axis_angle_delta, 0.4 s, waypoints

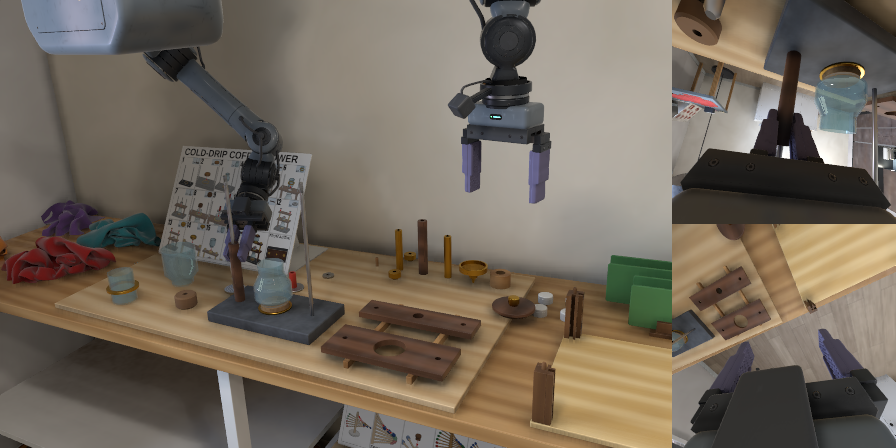R 303 -461 346, 0 0 -100, 0 -100 0, 94. L 214 104 141, -70 -38 -61, 49 -87 -1, 21. Base. Camera -488 -912 611, 66 67 -33, 70 -72 -7

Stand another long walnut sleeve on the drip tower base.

right position: 0.0 0.0 0.0
left position: 0.0 0.0 0.0; rotation: -0.17 -0.51 0.84 0.8; gripper: 3.5
base: 0.0 0.0 0.0
